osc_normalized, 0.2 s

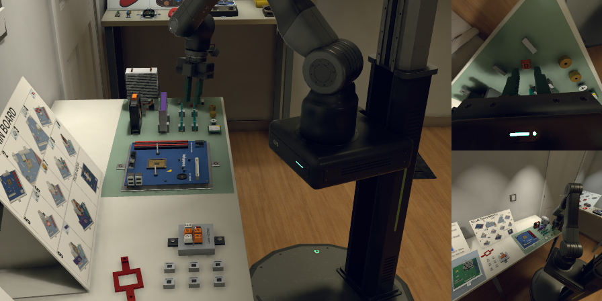R 291 -405 27, 17 12 -98, -56 83 0, 26. Base. Camera 829 1122 705, -35 -81 -47, -92 39 0

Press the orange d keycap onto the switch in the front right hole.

[0.004, 0.003, -0.033, 0.000, 0.000, 0.000, 0.53, 0.000, 0.000, 0.000]
